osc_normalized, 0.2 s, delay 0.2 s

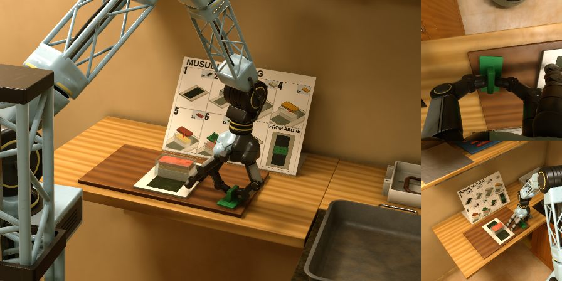R 598 -372 35, 1 4 -100, 30 95 4, 8, tips 0 -18 158, 30 113 167, 0 13 160, -30 111 168. Base. Camera -1051 -559 812, 92 14 -36, 18 -98 7

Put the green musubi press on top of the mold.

[0.052, 0.092, 0.160, 0.000, -0.001, -0.181, 1.00, 0.000, 0.000, 0.000, 0.000, -0.033, 0.020, 0.000, 0.000, 0.000, 0.000, 0.000, 0.000, 0.000, 0.000, 0.000]
